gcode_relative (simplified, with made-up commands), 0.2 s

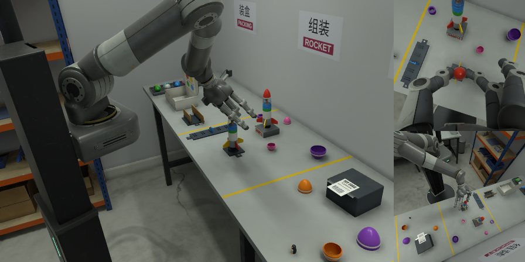R 586 -10 174, 50 -4 -87, -3 -100 3, 21, tips 0 -22 175, 30 95 176, 0 22 177, -30 108 170. Camera -237 -929 742, 51 73 -46, 78 -61 -10

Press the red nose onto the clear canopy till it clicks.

G91 G1 X0.3 Y-0.1 Z-2.0 A0.0 B0.0 C0.0 S6.2
M100 (thumb) 0.0 -14.0 7.9
M100 (middle) 0.0 20.7 16.5
